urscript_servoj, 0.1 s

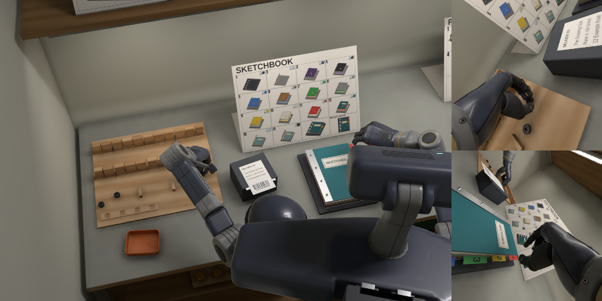R joints 2 49 -19 42 78 -61 -98, 659 28 97, 38 41 -83, 4 89 45, 9, tips 15 30 124, 15 64 126, 6 44 74, -10 40 66, -21 39 60. L joints 49 36 -2 66 32 -80 -57, 492 512 37, 0 0 -100, -99 16 0, 13, tips 15 -33 124, 24 -61 125, 6 -60 125, -10 -41 59, -21 -40 53. Torso joints 602. Base. Camera -494 141 1422, 61 18 -77, 23 -97 -4
servoj([0.0299, 0.8484, -0.3305, 0.7317, 1.3668, -1.0575, -1.7161]) # right
rq_move(231) # right
set_thumb([0.015, 0.030, 0.124]) # right
set_index([0.015, 0.064, 0.126]) # right
set_middle([0.006, 0.044, 0.074]) # right
set_ring([-0.010, 0.040, 0.066]) # right
set_little([-0.021, 0.039, 0.060]) # right
servoj([0.8559, 0.6201, -0.0266, 1.1504, 0.5550, -1.4035, -0.9889]) # left
rq_move(221) # left
set_thumb([0.015, -0.033, 0.124]) # left
set_index([0.024, -0.061, 0.125]) # left
set_middle([0.006, -0.060, 0.125]) # left
set_ring([-0.010, -0.041, 0.059]) # left
set_little([-0.021, -0.040, 0.053]) # left
set_torso([0.602])
set_base([0.000, 0.000, 0.0000])

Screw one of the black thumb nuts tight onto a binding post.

set_index([0.016, 0.064, 0.126]) # right
servoj([0.8538, 0.6561, -0.0263, 1.2234, 0.5478, -1.4964, -0.9306]) # left
rq_move(255) # left
set_thumb([0.016, -0.041, 0.122]) # left
set_index([0.023, -0.055, 0.123]) # left
set_middle([0.006, -0.057, 0.124]) # left
set_ring([-0.010, -0.042, 0.057]) # left
set_little([-0.021, -0.041, 0.051]) # left
